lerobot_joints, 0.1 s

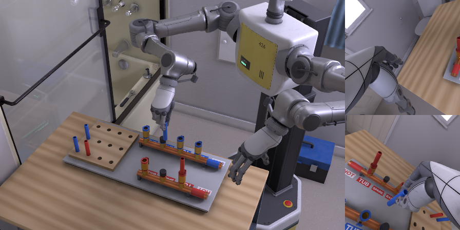R joints 80 35 -68 117 54 -77 65, 594 75 216, 0 0 -100, 82 57 1, 1, tips 17 40 134, 17 65 135, 7 48 68, -12 47 60. L joints 21 108 -12 106 -83 59 -160, 525 457 304, 0 0 -100, -100 0 0, 104, tips 9 10 133, 25 -112 135, 6 -113 135, -11 -113 131. Torso joints 702. Base. Camera 1162 1071 1230, -39 -66 -64, -86 52 0
{"right_j1.pos": 80.1, "right_j2.pos": 35.5, "right_j3.pos": -68.2, "right_j4.pos": 117.1, "right_j5.pos": 54.2, "right_j6.pos": -76.6, "right_j7.pos": 65.1, "right_grip.pos": 1, "right_thumb_x.pos": 16.8, "right_thumb_y.pos": 39.6, "right_thumb_z.pos": 133.9, "right_index_x.pos": 16.8, "right_index_y.pos": 64.8, "right_index_z.pos": 135.3, "right_middle_x.pos": 7.0, "right_middle_y.pos": 48.3, "right_middle_z.pos": 67.9, "right_ring_x.pos": -11.6, "right_ring_y.pos": 47.1, "right_ring_z.pos": 60.1, "left_j1.pos": 21.3, "left_j2.pos": 107.6, "left_j3.pos": -12.2, "left_j4.pos": 105.5, "left_j5.pos": -82.8, "left_j6.pos": 58.6, "left_j7.pos": -159.5, "left_grip.pos": 100, "left_thumb_x.pos": 8.8, "left_thumb_y.pos": 9.9, "left_thumb_z.pos": 133.1, "left_index_x.pos": 24.9, "left_index_y.pos": -112.5, "left_index_z.pos": 134.8, "left_middle_x.pos": 6.5, "left_middle_y.pos": -112.6, "left_middle_z.pos": 135.3, "left_ring_x.pos": -11.4, "left_ring_y.pos": -113.2, "left_ring_z.pos": 131.3, "t1.pos": 702.2, "forward.pos": 0.0, "left.pos": 0.0, "turn_left.pos": 0.0}

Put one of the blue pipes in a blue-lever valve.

{"right_j1.pos": 82.1, "right_j2.pos": 31.8, "right_j3.pos": -68.3, "right_j4.pos": 121.2, "right_j5.pos": 53.8, "right_j6.pos": -82.2, "right_j7.pos": 72.0, "right_grip.pos": 0, "right_thumb_x.pos": 20.5, "right_thumb_y.pos": 72.5, "right_thumb_z.pos": 118.3, "right_index_x.pos": 23.7, "right_index_y.pos": 31.1, "right_index_z.pos": 118.5, "right_middle_x.pos": 6.9, "right_middle_y.pos": 47.8, "right_middle_z.pos": 68.2, "right_ring_x.pos": -11.1, "right_ring_y.pos": 46.4, "right_ring_z.pos": 60.4, "left_j1.pos": 21.3, "left_j2.pos": 107.7, "left_j3.pos": -12.2, "left_j4.pos": 105.5, "left_j5.pos": -82.7, "left_j6.pos": 58.5, "left_j7.pos": -159.5, "left_grip.pos": 100, "left_thumb_x.pos": 8.8, "left_thumb_y.pos": 9.9, "left_thumb_z.pos": 133.1, "left_index_x.pos": 24.9, "left_index_y.pos": -112.5, "left_index_z.pos": 134.8, "left_middle_x.pos": 6.5, "left_middle_y.pos": -112.6, "left_middle_z.pos": 135.3, "left_ring_x.pos": -11.4, "left_ring_y.pos": -113.2, "left_ring_z.pos": 131.3, "t1.pos": 702.1, "forward.pos": 0.1, "left.pos": -0.1, "turn_left.pos": 0.0}
